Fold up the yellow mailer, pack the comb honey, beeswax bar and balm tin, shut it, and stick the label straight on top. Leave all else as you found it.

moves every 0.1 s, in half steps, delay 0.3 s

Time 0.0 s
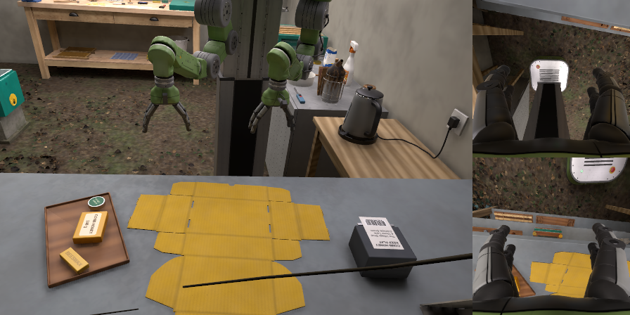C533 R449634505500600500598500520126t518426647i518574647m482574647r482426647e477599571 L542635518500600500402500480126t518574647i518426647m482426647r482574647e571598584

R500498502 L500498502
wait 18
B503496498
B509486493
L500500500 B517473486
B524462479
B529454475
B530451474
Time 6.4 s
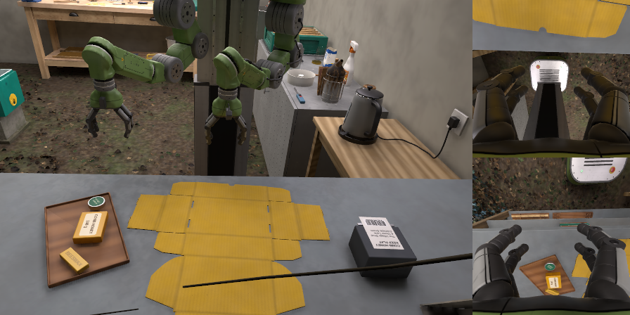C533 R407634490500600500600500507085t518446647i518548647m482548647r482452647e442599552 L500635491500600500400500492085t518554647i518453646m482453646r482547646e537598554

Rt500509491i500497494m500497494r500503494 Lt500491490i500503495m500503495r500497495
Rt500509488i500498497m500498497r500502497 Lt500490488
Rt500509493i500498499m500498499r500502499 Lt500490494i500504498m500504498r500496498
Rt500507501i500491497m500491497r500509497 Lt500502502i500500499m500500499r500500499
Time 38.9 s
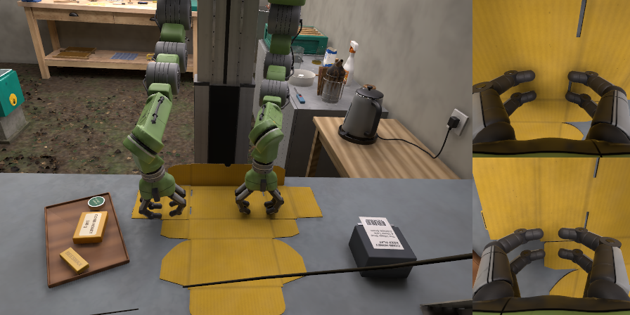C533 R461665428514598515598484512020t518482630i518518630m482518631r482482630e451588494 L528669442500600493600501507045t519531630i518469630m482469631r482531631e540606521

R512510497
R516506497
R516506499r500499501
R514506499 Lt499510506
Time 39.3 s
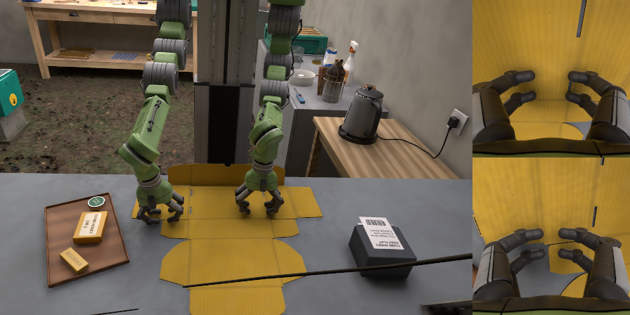C533 R461669427516597515598482506020t518482630i518518630m482518631r482483630e450588491 L528669442500600493600501507045t519531630i518469630m482469631r482531631e540606521

Rr500500501
R508508499r500502501
Li500480507
Rr500503501
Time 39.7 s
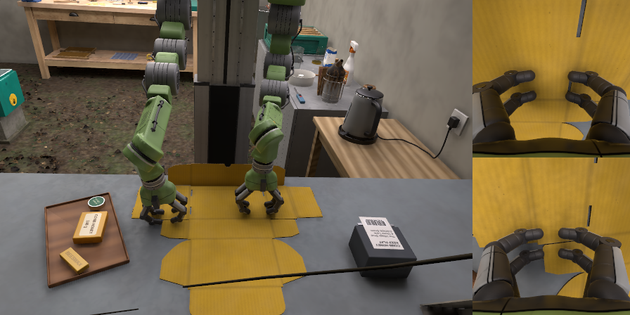C533 R463669427516598515598483506020t518482630i518518630m482518631r482480630e451588492 L528669442500600493600501507045t519531630i518470630m482469631r482531631e540606521

Rr500504501
R506506498r500505501 Lt500510507
R506502498
R508496499r500506500
R510486499
R514474499500498500500r500508498e505502514
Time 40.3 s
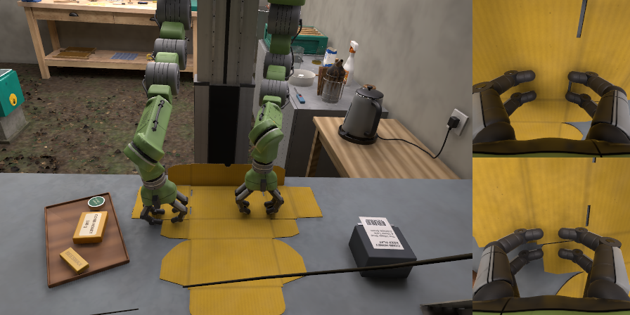C533 R463669427516598515598483505020t518482630i518518630m482518631r482479631e451588492 L528669442500600493600501508045t518531630i518470630m482469631r482531631e540606521

R518468501498498500500r500509497 Li500479506
R522470502496498500500r500511496
R526474502496498498500r500512495 Lt500511506
R532474500496498498500r500513494
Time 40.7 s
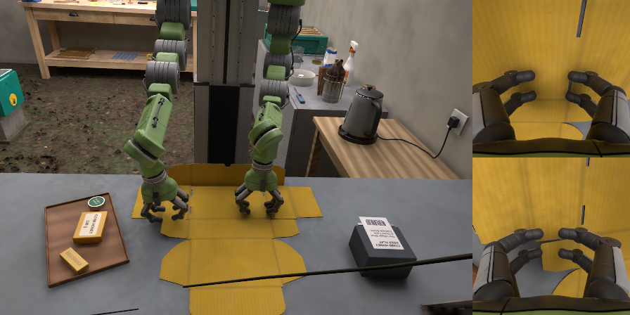C533 R464665427516598515598483506020t518482630i518518630m482518631r482477634e452588493 L528669442500600494600500507045t518531631i518470630m482469631r482531631e540606521

R536478501496498498500r500514493
R540484501r500514494
R542488501500498498500r500512496 Lt499510506
R544492501
